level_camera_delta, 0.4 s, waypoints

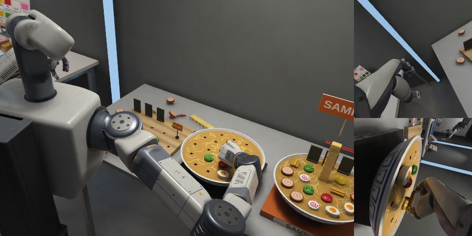R 244 769 898, 47 50 73, -84 0 54, 22, tips 14 22 124, 14 72 125, 7 45 63, -10 43 56, -22 42 51. L -510 660 1316, 7 98 19, -35 21 -91, 47, tips 15 -16 124, 23 -77 125, 6 -78 125, -10 -40 66, -21 -39 59. Base. Camera 888, 2 56 83, 100 -3 0

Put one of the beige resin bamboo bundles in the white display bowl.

R501502500500500500484t503531491i506471490m500499500r500500500l501499500 L499500500500500500499t500500500i501499500m500500500r500500500l500500499
